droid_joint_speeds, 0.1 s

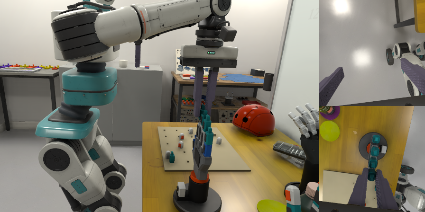R joints 95 75 -79 101 -85 105 -64, 415 -420 250, 0 0 -100, -100 -1 0, 17. L joints 107 102 -74 139 -66 114 -138, 220 381 275, 0 0 -100, 0 -100 0, 128. Torso joints 329. Base. Camera 265 -973 432, 7 95 -29, 100 -5 5

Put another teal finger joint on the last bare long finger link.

[-0.04, 0.01, -0.02, 0.00, -0.02, -0.05, -0.01, 1.00, 0.00, 0.00, 0.00, 0.00, 0.00, 0.00, 0.00, 0.00, 0.000, 0.000, 0.000, 0.00]
